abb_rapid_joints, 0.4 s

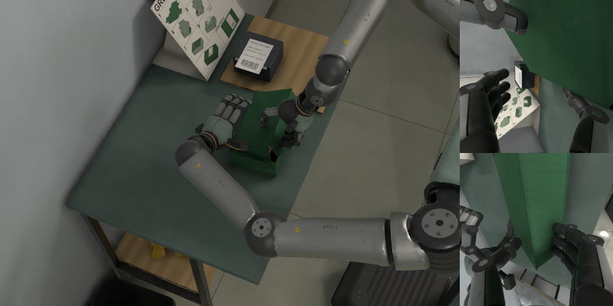R joints 107 16 -109 111 -64 -17 -5, 547 10 933, 44 14 -89, -88 -12 -46, 50, tips 0 -34 145, 23 35 147, 0 33 147, -23 33 147. L joints 72 25 -78 53 -54 43 34, 667 7 910, -4 -90 -44, -3 44 -90, 90, tips 0 55 145, 23 -53 147, 0 -53 146, -23 -53 147. Torso joints 697. Base. Camera 140 826 2371, 29 -42 -86, -87 -49 -5
T_ROB_R: MoveAbsJ [107.0,15.7,-109.1,111.1,-64.3,-16.7,-4.8], vmax, fine, tool0;
T_ROB_R: g_MoveTo 50.1;
T_ROB_R: Set_thumb [0.0,-34.4,144.6];
T_ROB_R: Set_index [23.0,35.1,146.7];
T_ROB_R: Set_middle [0.0,33.3,146.6];
T_ROB_R: Set_ring [-23.0,32.9,146.9];
T_ROB_L: MoveAbsJ [72.2,24.5,-77.8,53.0,-54.3,42.5,33.9], vmax, fine, tool0;
T_ROB_L: g_MoveTo 89.9;
T_ROB_L: Set_thumb [0.0,55.0,144.8];
T_ROB_L: Set_index [23.0,-52.9,146.7];
T_ROB_L: Set_middle [0.0,-52.6,146.4];
T_ROB_L: Set_ring [-23.0,-53.1,146.8];
Set_torso [697.2];
Set_base [0.0,0.0,0.0];

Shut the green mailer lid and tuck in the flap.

T_ROB_R: MoveAbsJ [104.3,14.5,-109.2,102.9,-63.8,-8.2,-10.5], vmax, fine, tool0;
T_ROB_R: g_MoveTo 50.4;
T_ROB_R: Set_thumb [0.0,-34.8,144.6];
T_ROB_R: Set_index [23.0,31.1,145.7];
T_ROB_R: Set_ring [-23.0,33.1,146.9];
T_ROB_L: MoveAbsJ [72.2,24.5,-77.8,53.0,-54.4,42.5,34.0], vmax, fine, tool0;
T_ROB_L: g_MoveTo 89.6;
T_ROB_L: Set_thumb [0.0,54.0,144.8];
T_ROB_L: Set_index [23.0,-52.9,146.2];
T_ROB_L: Set_middle [0.0,-52.9,146.3];
T_ROB_L: Set_ring [-23.0,-52.7,146.8];
